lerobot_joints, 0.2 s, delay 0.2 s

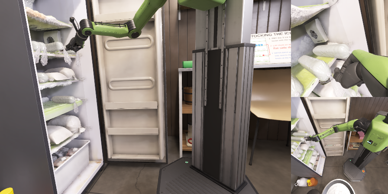R joints 2 60 89 -76 149, 474 -673 1015, 69 -43 -58, -54 -84 -2, 0, tips 32 59 109, 19 44 119, 4 34 79, -10 37 58. Torso joints 752. Base. Camera 657 436 882, -56 -81 -19, -82 57 -5
{"j1.pos": 1.8, "j2.pos": 60.4, "j3.pos": 88.6, "j4.pos": -76.3, "j5.pos": 148.6, "grip.pos": 0, "thumb_x.pos": 31.5, "thumb_y.pos": 58.6, "thumb_z.pos": 109.0, "index_x.pos": 18.5, "index_y.pos": 44.5, "index_z.pos": 119.3, "middle_x.pos": 4.4, "middle_y.pos": 33.7, "middle_z.pos": 78.7, "ring_x.pos": -9.8, "ring_y.pos": 37.3, "ring_z.pos": 57.8, "t1.pos": 751.9, "forward.pos": 0.0, "left.pos": 0.0, "turn_left.pos": 0.0}

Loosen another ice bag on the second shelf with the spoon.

{"j1.pos": -1.4, "j2.pos": 62.0, "j3.pos": 91.8, "j4.pos": -78.0, "j5.pos": 151.2, "grip.pos": 0, "thumb_x.pos": 23.3, "thumb_y.pos": 54.8, "thumb_z.pos": 112.6, "index_x.pos": 19.7, "index_y.pos": 39.7, "index_z.pos": 116.7, "middle_x.pos": 4.4, "middle_y.pos": 33.6, "middle_z.pos": 76.0, "ring_x.pos": -9.8, "ring_y.pos": 37.4, "ring_z.pos": 57.8, "t1.pos": 752.0, "forward.pos": 0.0, "left.pos": 0.0, "turn_left.pos": 0.0}
